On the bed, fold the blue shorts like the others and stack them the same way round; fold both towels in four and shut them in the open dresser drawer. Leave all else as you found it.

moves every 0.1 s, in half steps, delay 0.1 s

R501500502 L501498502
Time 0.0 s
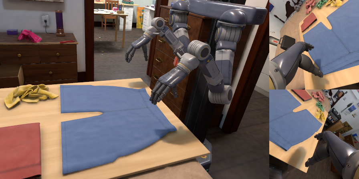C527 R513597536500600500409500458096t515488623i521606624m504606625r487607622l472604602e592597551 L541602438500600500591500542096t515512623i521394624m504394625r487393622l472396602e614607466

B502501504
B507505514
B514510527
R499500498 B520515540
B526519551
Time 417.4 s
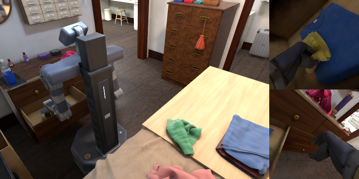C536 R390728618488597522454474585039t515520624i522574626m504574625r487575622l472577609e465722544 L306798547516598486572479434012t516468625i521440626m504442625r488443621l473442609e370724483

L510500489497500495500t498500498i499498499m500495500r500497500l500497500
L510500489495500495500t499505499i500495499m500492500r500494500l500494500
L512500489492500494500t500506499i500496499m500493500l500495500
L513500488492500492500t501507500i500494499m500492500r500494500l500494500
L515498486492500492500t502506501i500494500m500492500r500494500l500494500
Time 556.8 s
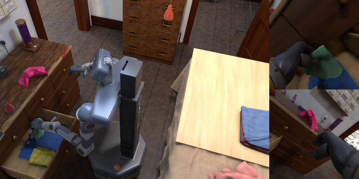C548 R383824573458591509411457518029t515525624i521569625m504569625r487569622l472571610e458855543 L316888490451586514583551476006t519463623i521441625m504442625r488446621l472445609e426854431

L507528497495500487500
L511526498495500485500
L513528497495500485500
L515528495495500485500
L517526496496500483500
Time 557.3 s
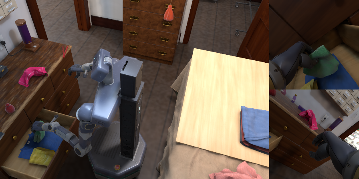C548 R383824573458591509411457518029t515525624i521569625m504569625r487569622l472571610e458855543 L318896489464593510589538475006t518463623i521441625m504442624r488446621l472445609e423854430

L517528496496500483500
L522530494496502483500
L526528493496502481500
L526526491494500480500
L526528491494500482500
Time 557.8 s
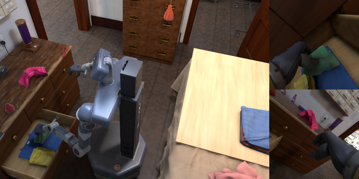C548 R383824573458591509411457518029t515525624i521569625m504569625r487569622l472571610e458855543 L325905488480598506594521473006t518463623i521441625m504442624r488446621l472445609e421853429

L526526493496500483500
L524524493496500483500
L524524493495500485500
L524524493495500485500e489496494
L524522493495500485500
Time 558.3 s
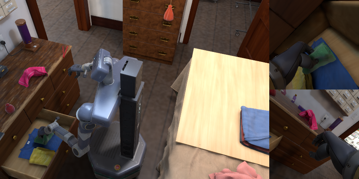C548 R383824573458591509411457518029t515525624i521569625m504569625r487569622l472571610e458855543 L332912486496600501596504472006t518463624i521441625m504442624r488446621l472445609e420853428

L520518492495500485500
L522518494497500485500
L522518494497500487500
L520516494497500487500
L520514494497500487500
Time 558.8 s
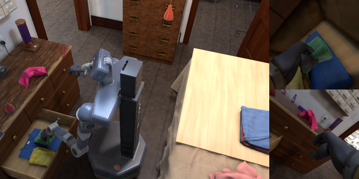C548 R383824573458591509411457518029t515525624i521569625m504569625r487569622l472571610e458855543 L339918484510599497596490472006t518463624i521442625m504442624r488446621l472445609e418852428

L520514494497500487500
L517514496496500489500
L511508498
hold
hold
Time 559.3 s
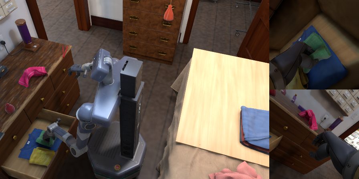C548 R383824573458591509411457518029t515525624i521569625m504569625r487569622l472571610e458855543 L343921482518598495594481473006t518464624i521442625m504442624r488446621l472445609e418852428

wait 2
L502498498498500498500t499484494i500510497m500503499l500499500
L505498497499500496500t498492497i500504498m499500500r500496500l500495500
L507498497499500494500t497503500i500497500m500495501r500491500l500492500
L509498498499500494500t497505500i500495500m500495501r500491500l500492500
L509498498497500495500t497509501i500493501m500492501r500491500l500492500
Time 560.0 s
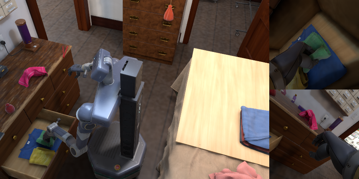C548 R383824573458591509411457518029t515525624i521569625m504569625r487569622l472571610e458855543 L344921482522597494594478473012t517466624i521439625m504439625r488440621l472439609e417852428

L511496498497500495500r500495500
L511496496499500494500t499508500i500493500m500493500r500494500l500494500
L511496496499500494500t500503500i500497500m500498500r500497500
L513496497498500491500t500504500i500496500m500497500r500495500l500494500
L517496496496500489500m500498500r500496500
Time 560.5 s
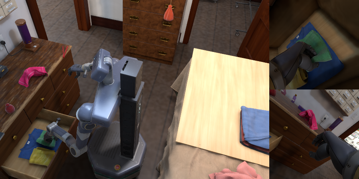C548 R383824573458591509411457518029t515525624i521569625m504569625r487569622l472571610e458855543 L347920481527596492592472473030t514476625i521430626m504431625r488431621l472429609e417851428

L518494494496500489500t501504500i500496500m500496500r500495500l500495500
L517494496498500489500t501502500i500498500r500497500l500498500
L517494496498500491500t500504500i500496500m500495500r500496500l500496500
L518492494496500491500i500498500m500497500
L520492494496500491500t500505500i500496500m500496500r500496500l500495500
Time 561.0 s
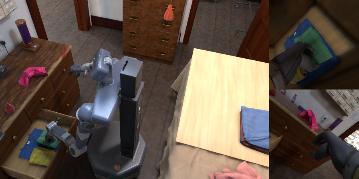C548 R383824573458591509411457518029t515525624i521569625m504569625r487569622l472571610e458855543 L351919480535593490589463474039t515480625i521426626m504426626r488425621l472424609e416851428

L520490494498500491500t500503500m500498500l500498500
L517488496498500491500t500504500i500496500m500496500r500496500l500496500
L511486498498500491500
L504480499498500498500
L502472498502500502500
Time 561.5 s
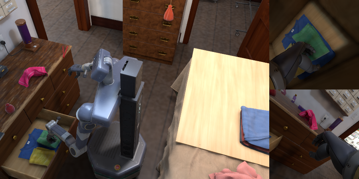C548 R383824573458591509411457518029t515525624i521569625m504569625r487569622l472571610e458855543 L356916479543589487586455476050t515486625i521421626m504420626r488420621l472417610e416851428

L502466498501500504500e506500491
L500462500501500506500
L498462500503500507500
L498462502502500509500
L498460502504500511500
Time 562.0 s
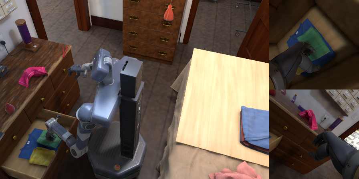C548 R383824573458591509411457518029t515525624i521569625m504569625r487569622l472571610e458855543 L356906478538592489588460475051t515486625i521420626m504420626r488419621l472417610e419852426

L498460502503500513500
L494460501503500513500
L491460502503500513500
L489458504503500513500
L489458504503500513500
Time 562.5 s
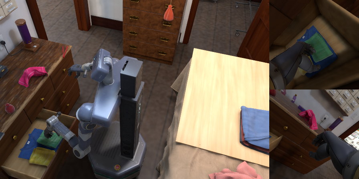C548 R383824573458591509411457518029t515525624i521569625m504569625r487569622l472571610e458855543 L353895479526596492593473474051t515486625i521420626m504420626r488419621l472417610e423853427

L487458503503500513500
L487460503503500513500
L493474503
L498492502502500502500
hold
